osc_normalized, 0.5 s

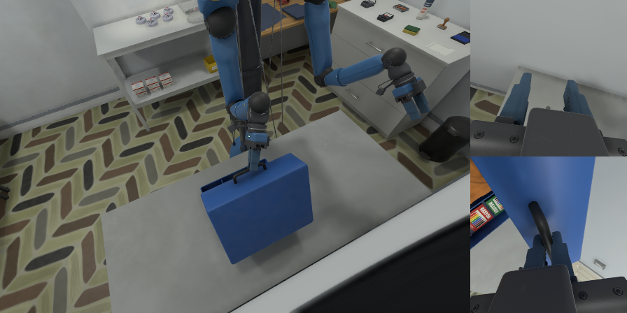R 522 -342 1163, 58 -47 -67, 74 -3 67, 12. L 652 299 1198, 82 8 -57, 10 -100 0, 46. Base. Camera 862 -534 1823, -52 20 -83, 46 88 -8

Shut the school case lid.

[-0.390, 0.017, -0.204, 0.000, 0.000, 0.000, 0.81, 0.000, 0.000, 0.000, 0.000, 0.000, 0.000, 0.02, 0.000, 0.000, 0.000]
